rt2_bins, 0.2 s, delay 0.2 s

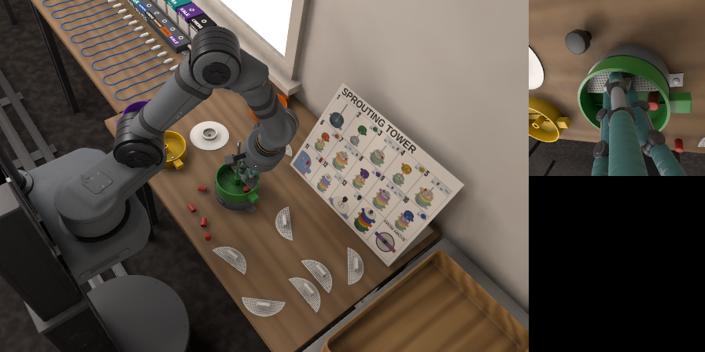R 470 -28 75, 0 33 -94, 51 -81 -29, 14. Base. Camera -21 -618 1092, 41 44 -80, 79 -61 8

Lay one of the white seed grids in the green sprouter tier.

0 128 128 127 128 128 128 238 128 128 128
